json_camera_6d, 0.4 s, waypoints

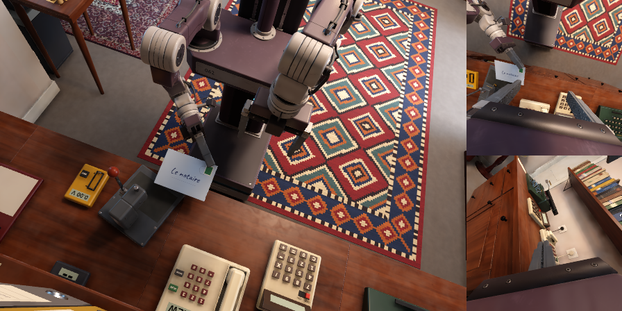R -71 23 927, 40 89 -20, 1 -22 -98, 2. L 77 -33 700, -13 43 89, 94 35 -4, 110. Camera 948, 13 -44 -89
{"right": {"position": [-0.071, 0.023, 0.927], "rotation": [0.915, -0.390, 0.097, 0.010, -0.219, -0.976], "gripper": 0.002}, "left": {"position": [0.077, -0.033, 0.700], "rotation": [0.328, -0.830, 0.450, 0.936, 0.350, -0.037], "gripper": 0.110}}

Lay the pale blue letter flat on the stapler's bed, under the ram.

{"right": {"position": [-0.135, 0.031, 0.930], "rotation": [0.980, -0.195, -0.030, -0.063, -0.164, -0.984], "gripper": 0.000}, "left": {"position": [0.077, -0.033, 0.700], "rotation": [0.328, -0.830, 0.452, 0.936, 0.350, -0.038], "gripper": 0.110}}
